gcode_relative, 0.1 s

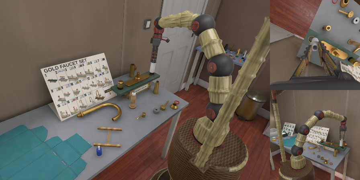R 679 -219 255, -1 1 -100, -54 84 1, 25. Base. Camera -115 774 818, 57 -59 -57, -67 -74 9

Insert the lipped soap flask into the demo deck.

G91 G1 X1.7 Y-4.4 Z-3.3 A0.1 B-0.3 C0.8 S15.0
